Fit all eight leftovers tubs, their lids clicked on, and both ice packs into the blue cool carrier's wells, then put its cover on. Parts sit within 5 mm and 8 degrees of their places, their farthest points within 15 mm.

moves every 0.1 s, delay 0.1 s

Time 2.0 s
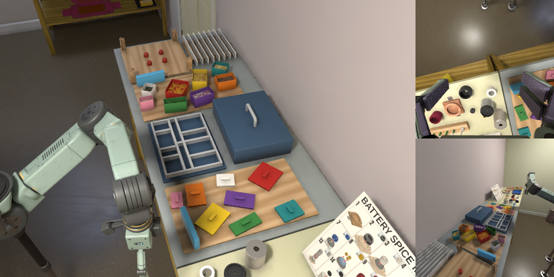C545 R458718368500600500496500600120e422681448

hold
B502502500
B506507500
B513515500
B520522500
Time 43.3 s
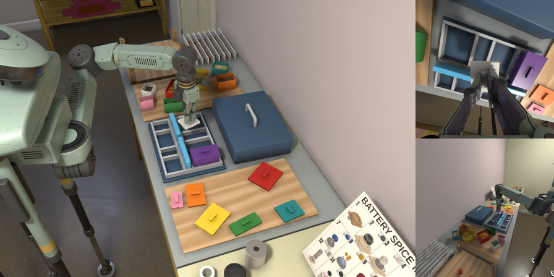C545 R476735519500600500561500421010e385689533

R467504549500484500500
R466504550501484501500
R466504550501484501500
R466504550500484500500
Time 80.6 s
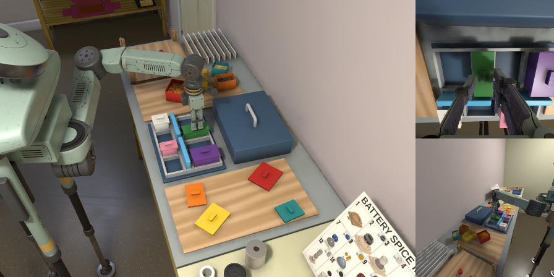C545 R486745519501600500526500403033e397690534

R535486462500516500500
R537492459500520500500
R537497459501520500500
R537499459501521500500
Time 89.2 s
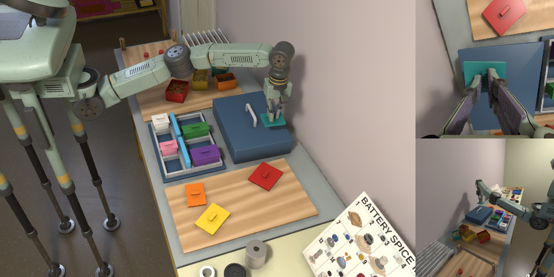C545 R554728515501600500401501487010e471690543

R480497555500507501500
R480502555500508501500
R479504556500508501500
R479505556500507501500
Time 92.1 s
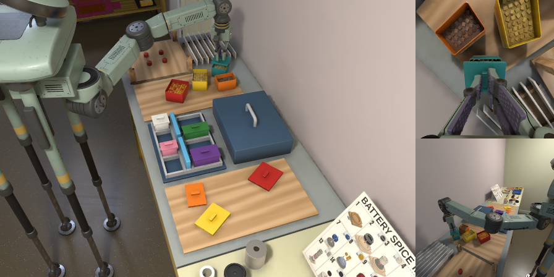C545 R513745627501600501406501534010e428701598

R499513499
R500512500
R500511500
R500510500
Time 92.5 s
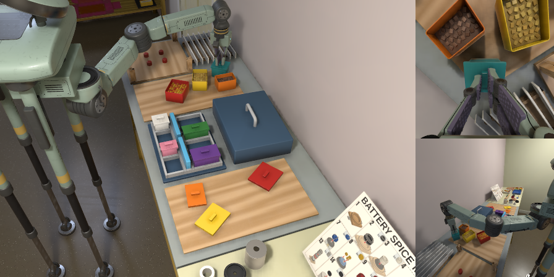C545 R513750627501600501406501534010e427703599

R500513500
R500518500
R500523500
R500523500
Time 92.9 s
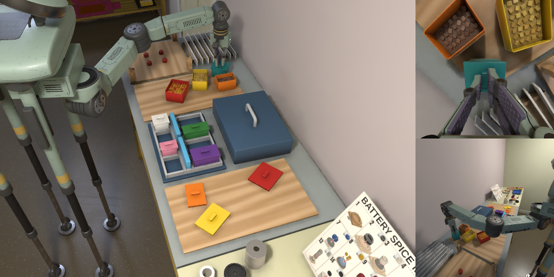C545 R512750627502600501406501534010e427704600

hold
hold
R500515500
R500506500
R500490500
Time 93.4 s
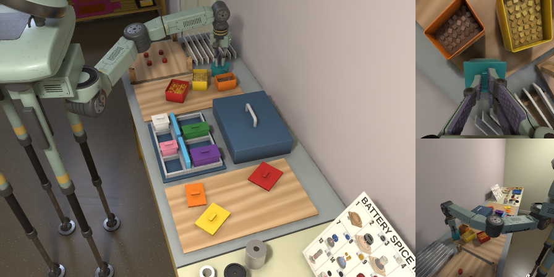C545 R512750627502600501406501534010e427704600

R500473499
R499454496500501500500
R498449492
R495456484500503500500
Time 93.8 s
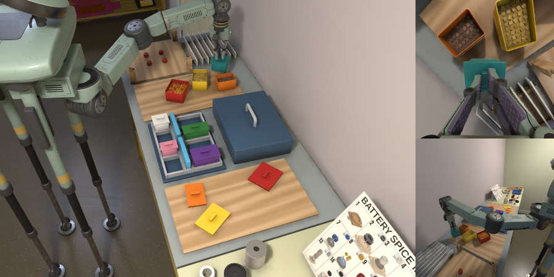C545 R512736626501600501406501534010e428696597

R492469474500504501500
R487482461500507501500
R485493452499509500500
R483499446499510500500
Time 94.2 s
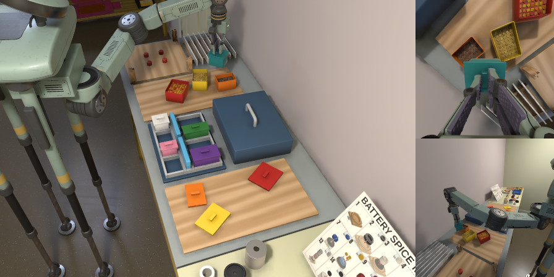C545 R507727611501600501410500543010e421691599

R482500444499511501500
R481500441499512501500
R482500442499512501500
R481500441499512500500
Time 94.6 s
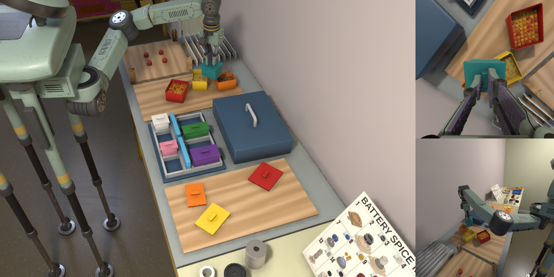C545 R500727588501600501418500557010e413690601

R482500442499512501500
R482500443499512501500
R482500442499512501500
R482501441499512500500
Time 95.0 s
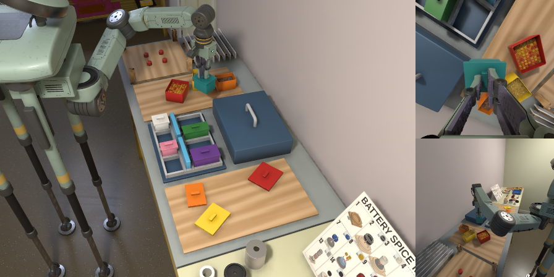C545 R492727565501600501428500570010e413689601

R482500440499512500500
R482500441499512500500
R482500441499512501500
R482500441499512501500
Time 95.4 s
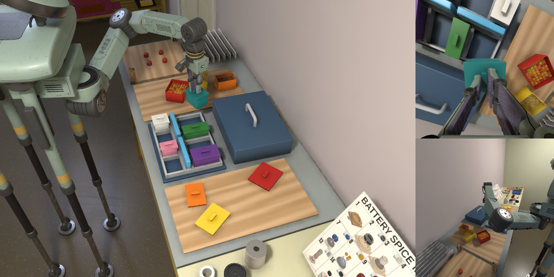C545 R484727541501600501441500581010e418687598

R482500441499512501500e523489486
R482500441499512500500
R482500441499512500500
R482500441499512500500
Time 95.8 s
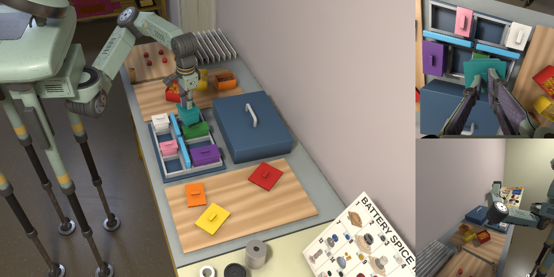C545 R478727520501600501454499589010e425684594

R483500442499511500500
R482501441499510500500e542500470
R483502443499509500500e543502467
R485506451499507501500e538504468
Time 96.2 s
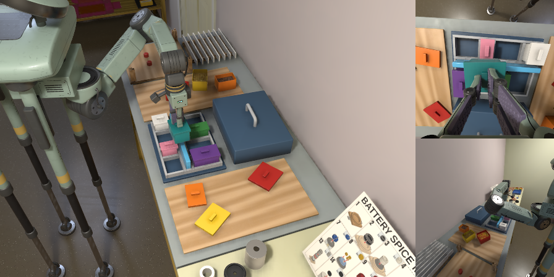C545 R470727497501600501467500594010e440680583

R487509461e533509472
R492513474499501500500e524514482
R496513486
R499508496
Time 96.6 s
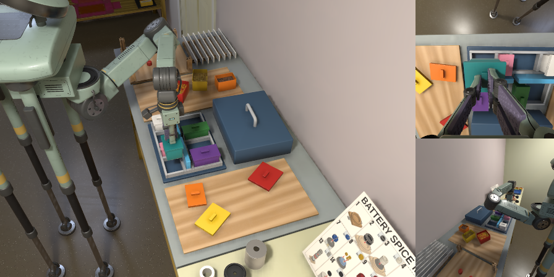C545 R466732482501600500472500596010e454684571

hold
hold
hold
R499507500500501500500
R498515500
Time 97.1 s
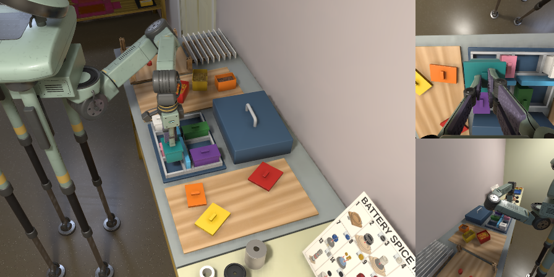C545 R466733482501600500472500596010e454685571

R498522500
R499524500
R499522500
R500518500
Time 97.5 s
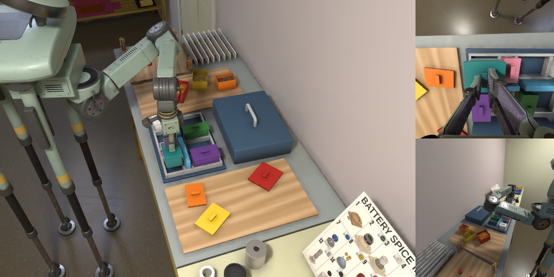C545 R465742482501600500473500596010e456689572

R500514500
R500512500
R500512500
R500510500500500499500
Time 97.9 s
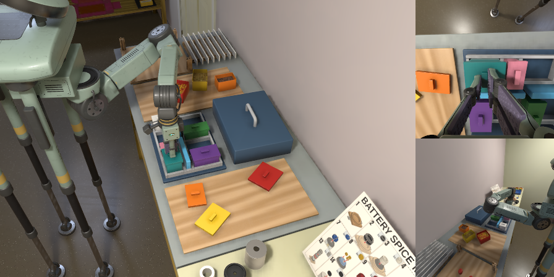C545 R465748482501600500473500596010e457691572

R500506500
R500502500
hold
hold
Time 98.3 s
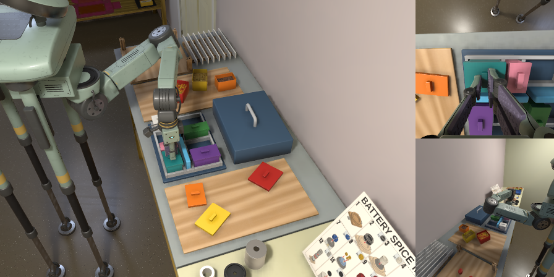C545 R465750482501600500473501596010e457691572

R500501500500500500522
hold
hold
hold
hold
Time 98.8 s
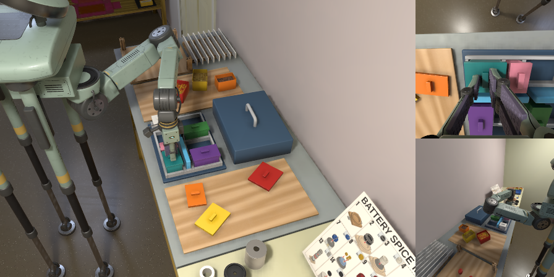C545 R465750482501600500473501596025e457691572

hold
hold
hold
R501494500
R502487498
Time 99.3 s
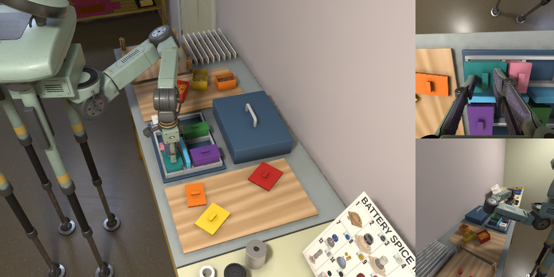C545 R465750482501600500473501596032e457691572

R507483490500501500500
R513485480500502500500
R521492468500504500500
R527501459500505500500
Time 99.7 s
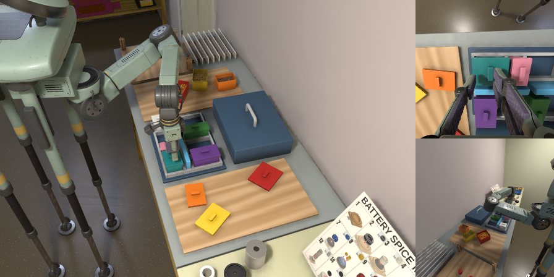C545 R467744478501600500474501597033e459689568

R530510454500505500500
R530514455500505500500
R526516460500504500500
R522517466500503500500
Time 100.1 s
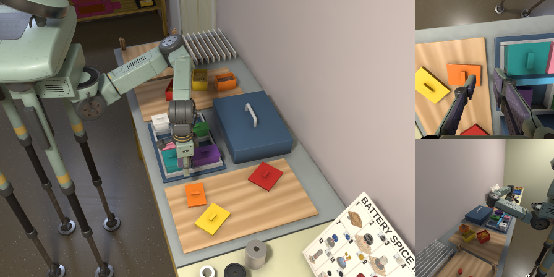C545 R480747458500600500481500598033e471691546

R514516478
R508514488499501499500
R503508495
hold
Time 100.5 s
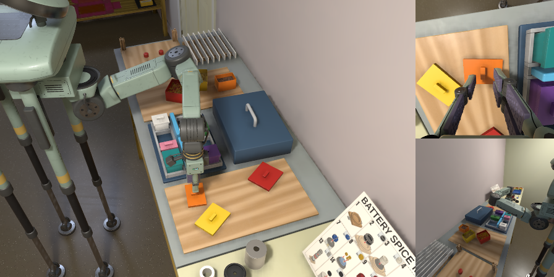C545 R485753450500600500484500599033e473694539

R500500500
hold
R500501500
R500505500
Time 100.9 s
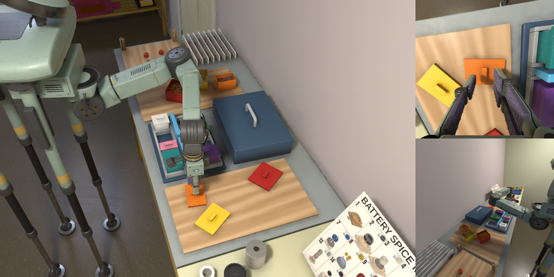C545 R485754450500600500484500599033e473694540

R500511500
R500514500
R500515500
R500513500
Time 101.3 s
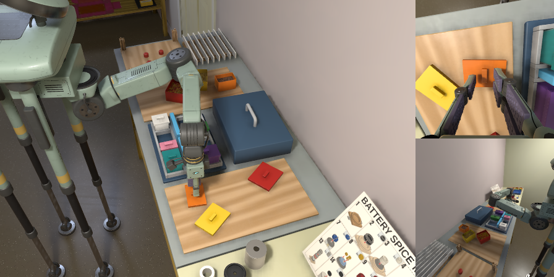C545 R485758450500600500484500599033e474697540

R500510500500500500467
R500506500
R500503500
hold
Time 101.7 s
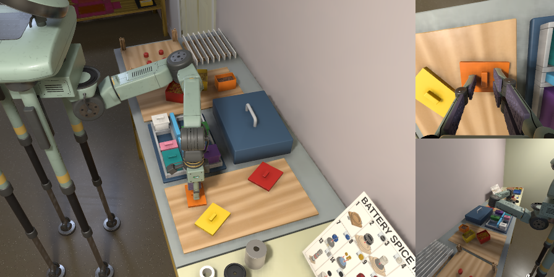C545 R486762450500600500484500599026e474698540

hold
hold
hold
hold
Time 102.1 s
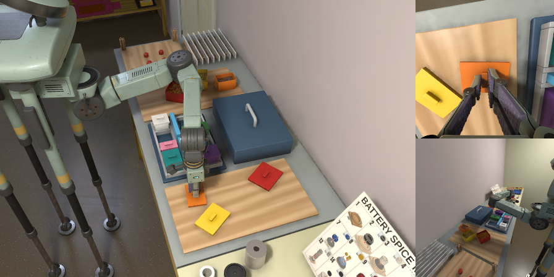C545 R486762450500600500484500599011e474698540

hold
R500492500
R500484502
R501473507500499500500
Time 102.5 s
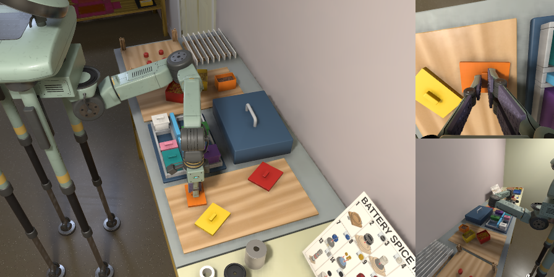C545 R486761450500600500484500599010e474698540

R503467514500497500500
R506464526500492500500
R508466539500488500500
R509472549500484501500
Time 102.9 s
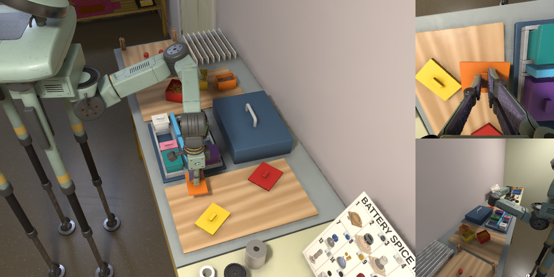C545 R487747457501600500477501597010e469690549

R510479555501482501500
R511487557501481501500
R512491558501480500500
R511495559500479500500
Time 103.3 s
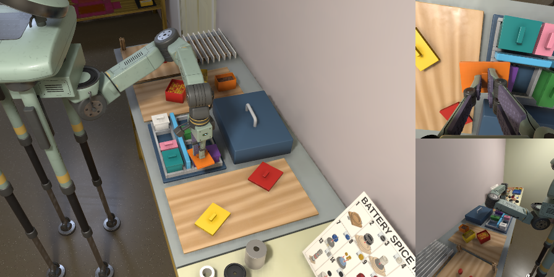C545 R492739480500600500453500588010e459687566

R511497559500479500500e468497538
R511500559500480500500
R512501559501480500500
R512502560501479500500
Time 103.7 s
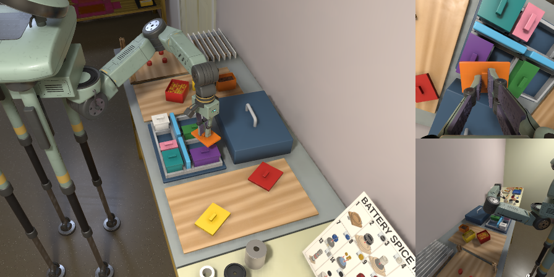C545 R496738504501600499429501571010e446687582

R511502558500480500500
R511502559500479500500
R511502559501479500500
R512502559501480500500
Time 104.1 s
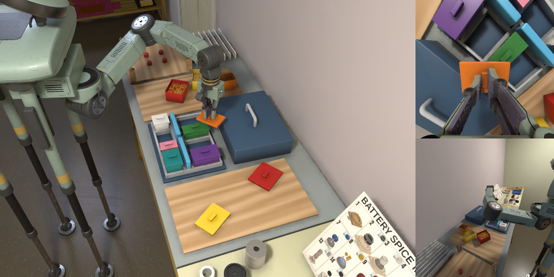C545 R501739528501600499412501547010e434689591

R512502559501480500500
R511502559500480500500
R511502559500479500500
R511502560500479500500
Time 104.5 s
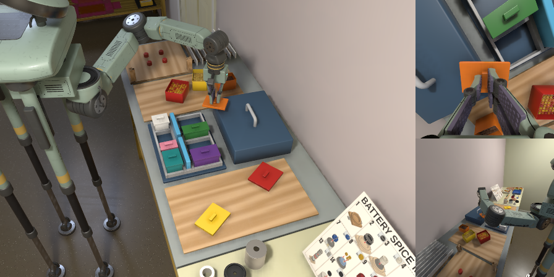C545 R506739552500600499402500520010e426691596

R512502558501480500500
R512502559501480500500
R512502558501481500500
R511502559501483500500
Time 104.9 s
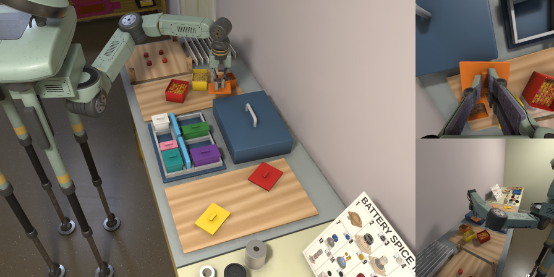C545 R510740573500600499400500495010e424692598

R511503555501486500500
R510504550501490499500
R508505540501494499500
R506504529
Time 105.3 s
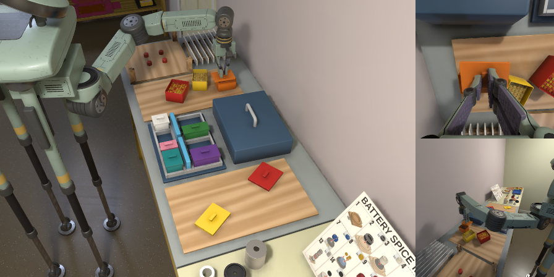C545 R514741596500600499403500474010e425694598

R505504518501499500500
R503503509
hold
hold
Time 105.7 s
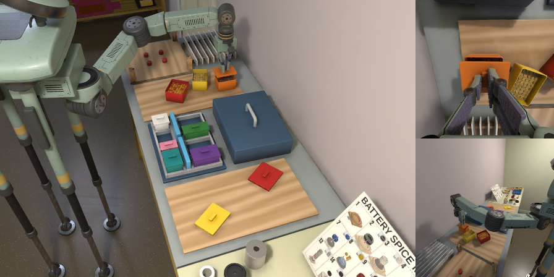C545 R516743605500600500404500471010e427695597

hold
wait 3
R501499499
hold
hold
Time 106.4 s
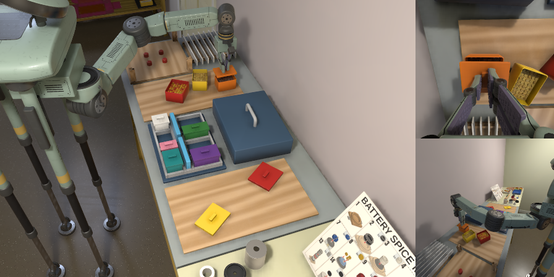C545 R517743605500600500404500471010e427695597

hold
R501504497
R503508495500499500500
R503512495
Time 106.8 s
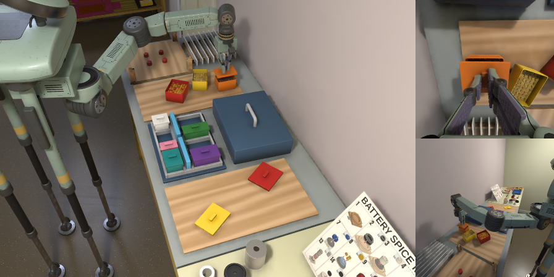C545 R517744604500600500404500471010e428696597

R502512497
R500511499
R500509500
R500508501
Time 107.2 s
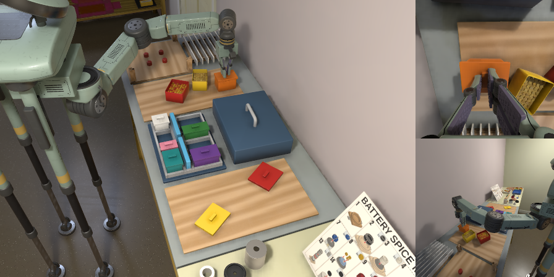C545 R518749603500600500404500471010e428698598

R500508500
R500510500
R500513500
R500518500
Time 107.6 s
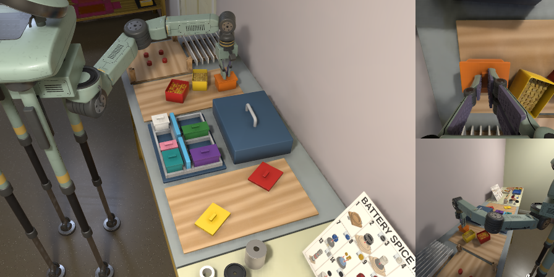C545 R518750603501600501404501471010e428699598

R500522500
R500523500
hold
hold
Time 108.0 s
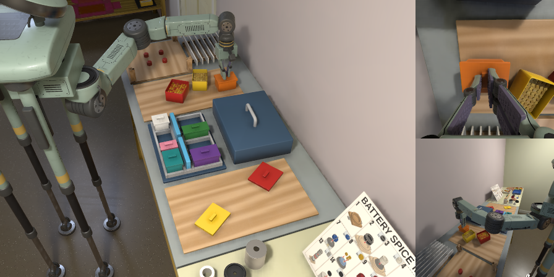C545 R518750603501600501404501471010e428699598

R500515500
R500506500
R499490498500497501500
R497473495500494501500
R492457489500489500500
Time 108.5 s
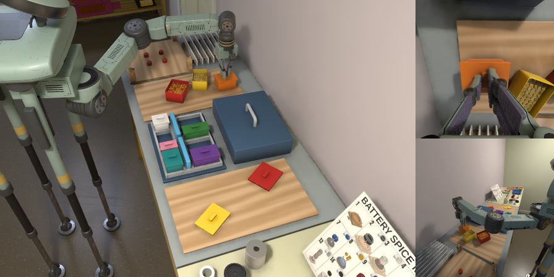C545 R517746603500600501406500467010e427696598

R488453482500484500500
R483460475500481500500
R479469469499480500500e480474498
R474479463499479500500
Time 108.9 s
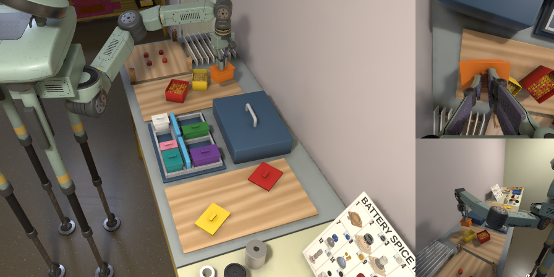C545 R511730593501600501417501445010e421686596

R472488460499479500500
R472496459499480501500e479495505
R472500459499480501500e483501506
R471500458499479501500e483497504
